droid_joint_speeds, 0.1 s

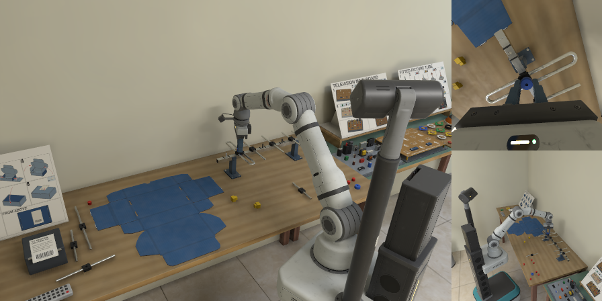R joints 18 39 75 0 67 -65, 665 -193 131, 0 0 -100, 74 -67 0, 25. Torso joints 386. Base. Camera -329 1009 1003, 58 -65 -49, -74 -68 2

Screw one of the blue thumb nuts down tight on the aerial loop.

[0.02, 0.04, -0.06, 0.07, 0.09, 2.04, 0.88, 0.000, 0.000, 0.000, 0.00]
